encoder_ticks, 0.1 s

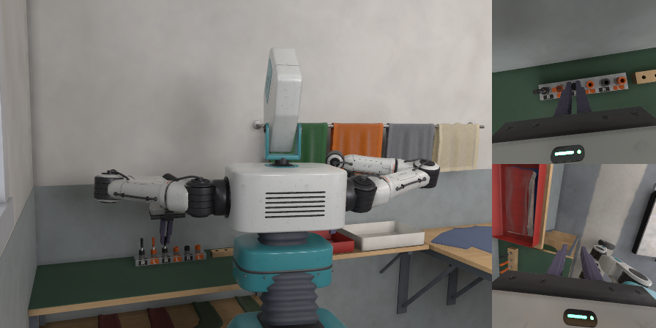R joints 113 72 -96 139 -82 93 -36, 327 -268 170, 14 -2 -99, -97 -22 -13, 34. L joints 91 59 -97 104 -109 72 -123, 546 316 85, 37 6 -93, 14 -99 0, 10. Torso joints 328. Base. Camera -1198 391 609, 97 -22 -13, -22 -98 2
3330,2871,956,3625,1121,3103,1634,34,3088,2725,946,3234,804,2862,646,10,328,0,0,2048

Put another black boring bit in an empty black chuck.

3330,2871,956,3625,1122,3104,1634,34,3089,2726,946,3237,804,2863,647,25,327,0,0,2048
